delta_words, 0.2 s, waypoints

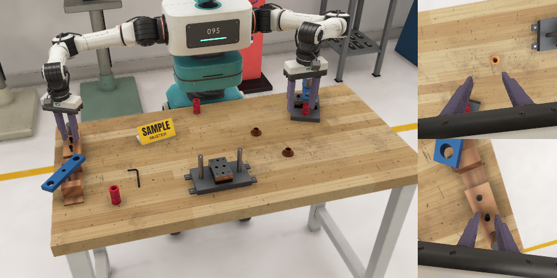R -507 918 1263, 0 100 0, -97 0 24, 33. L 295 789 1244, 0 100 0, -97 0 -25, 68. Base. Camera 976, -1 59 80, 100 1 0

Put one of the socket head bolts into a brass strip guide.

R right 0 tipaway 0 close 33 B500500500
